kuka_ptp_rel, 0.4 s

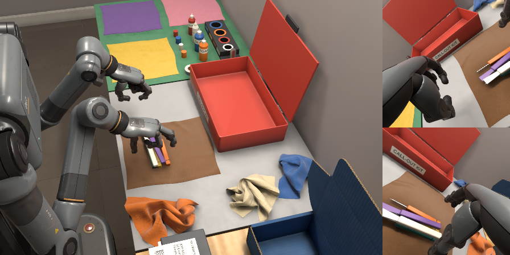R joints 6 17 -54 136 -30 -101 54, 420 -56 80, 20 -3 -98, 97 -13 21, 96, tips 17 -11 122, 29 101 125, 6 102 125, -13 40 66. L joints -9 -8 -32 144 -26 -102 11, 403 140 94, 2 -1 -100, -100 -1 -2, 13, tips 17 -26 108, 26 -67 109, 6 -44 74, -13 -41 67. Torso joints 581. Base. Camera 300 -844 971, 20 67 -72, 96 -28 1

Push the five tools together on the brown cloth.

R: PTP_REL {A1 0.24, A2 -0.29, A3 0.12, A4 -0.34, A5 0.41, A6 0.02, A7 -0.16}
R: GRIP(91.0)
R: SET_thumb({thumb_x -0.1, thumb_y 6.6, thumb_z 1.4})
R: SET_index({index_x -1.4, index_y -9.4, index_z 1.8})
R: SET_middle({middle_x 0.0, middle_y -7.0, middle_z 0.2})
L: GRIP(12.8)
